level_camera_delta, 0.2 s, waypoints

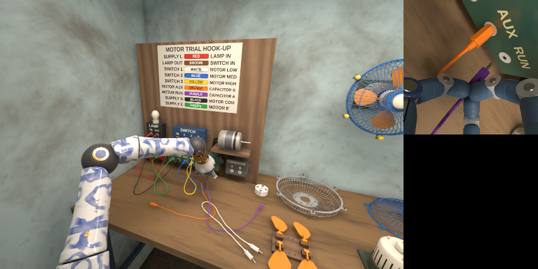R 46 474 782, 24 80 55, 95 -31 3, 1, tips 0 -9 133, 5 3 131, -8 6 133. Base. Camera 547, 1 33 94, 100 -2 0

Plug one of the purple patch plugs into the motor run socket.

R502496504503503498499t500506496i496498498m506495495 B500501500
